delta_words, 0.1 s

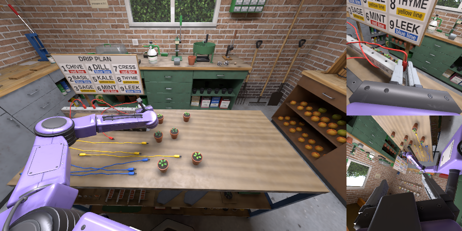R 422 45 72, -65 51 56, -37 44 -82, 94. L -209 462 600, -44 25 86, 89 0 45, 14. Base. Head 15 42. Camera 606, 0 67 74, 100 0 0

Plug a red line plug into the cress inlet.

R away 1 tipaway 0 L down 4 tipnear 1 close 13 B500500500
